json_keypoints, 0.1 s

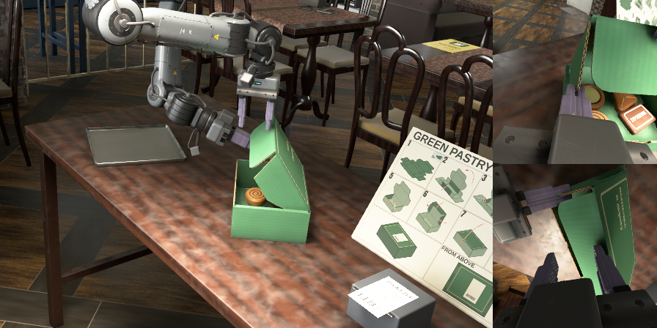R 377 21 1007, 1 0 -100, 100 -5 1, 54. L 376 104 914, 94 -2 -34, -2 -100 0, 3. Base. Camera 460 -1358 1545, -6 90 -43, 99 11 9
{"right": {"points": [375.4, 20.9, 1127.2, 339.8, 23.0, 1006.8, 413.9, 19.0, 1007.7]}, "left": {"points": [263.5, 106.3, 955.0, 376.0, 92.9, 913.8, 376.4, 115.5, 913.9]}, "base": [0.0, 0.0, 0.000]}

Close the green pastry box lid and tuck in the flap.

{"right": {"points": [377.6, 20.7, 1135.2, 342.6, 22.7, 1014.5, 417.5, 18.5, 1016.0]}, "left": {"points": [261.9, 107.6, 954.2, 374.3, 92.6, 912.9, 374.9, 117.0, 912.9]}}
